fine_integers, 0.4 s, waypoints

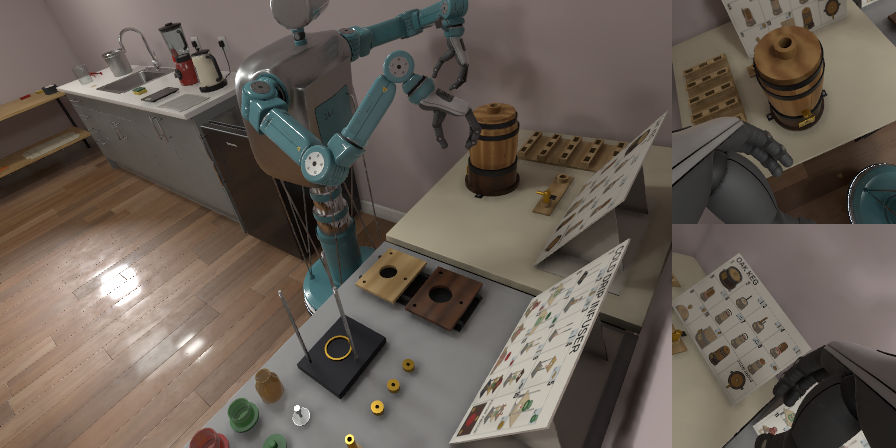R 591 -173 1110, 7 -2 -100, 99 15 7, 40, tips 15 19 124, 24 74 125, 6 75 126. L 385 305 1074, -55 -26 -80, -83 2 56, 56, tips 15 -11 124, 24 -83 126, 7 -82 125. Base. Camera 881 -999 1575, -53 60 -60, 83 52 -21
59080,-17344,111012,20050,23275,487,4016,1476,1929,12430,2353,7420,12519,607,7470,12554,38533,30508,107435,18332,-17275,-3118,5615,1486,-1131,12431,2402,-8258,12571,671,-8233,12513,0,0,0

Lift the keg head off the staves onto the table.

59087,-17357,111003,20051,23278,492,4029,1495,1930,12435,2405,7426,12521,611,7466,12550,49655,24208,108336,21332,-20754,-1029,5638,1497,-1172,12431,2399,-8277,12572,668,-8241,12511,4,8,-3
